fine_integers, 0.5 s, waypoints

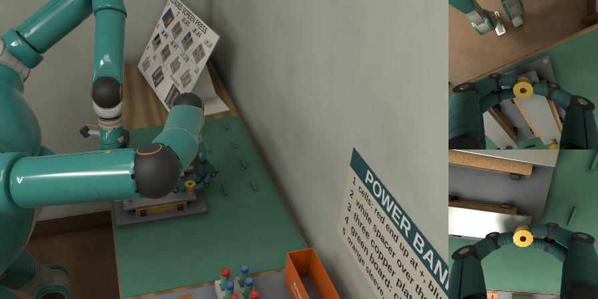R 496 -59 868, 0 0 -100, 98 19 0, 19, tips 0 -20 129, 12 17 131, -12 15 130. L 324 57 865, 0 0 -100, 44 90 0, 19, tips 0 20 129, 12 -16 130, -12 -16 130. Base. Camera 331 -1036 1690, 20 79 -58, 97 -24 1
49608,-5885,86835,-19972,-24235,-53,1915,0,-2039,12921,1152,1682,13062,-1151,1491,13036,32385,5715,86502,-7133,-30547,0,1896,0,2020,12902,1151,-1572,13022,-1152,-1600,13038,0,0,0

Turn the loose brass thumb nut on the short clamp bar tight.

49642,-5830,86798,-30109,-8821,-78,313,0,-1489,12731,1151,1157,12945,-1151,955,12824,32398,5726,86522,-7133,-30543,-2,377,0,1732,12795,1152,-1309,12915,-1151,-1301,12927,-3,3,1
